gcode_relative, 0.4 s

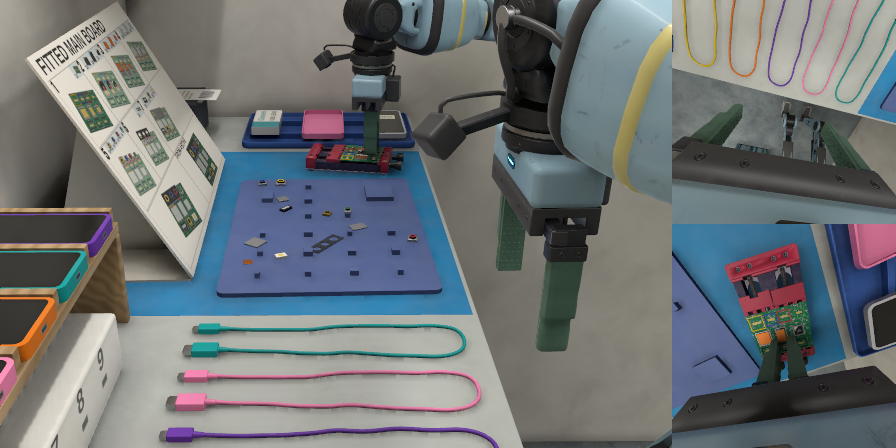R 470 -446 40, -1 0 -100, -23 -97 1, 10. L 404 226 142, 0 0 -100, 0 -100 0, 110. Base. Camera 572 722 426, -3 -91 -41, -100 4 0

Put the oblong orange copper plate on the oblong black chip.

T1 G91 G1 X0.2 Y-0.2 Z-1.6 A0.0 B0.0 C0.0 S8.0
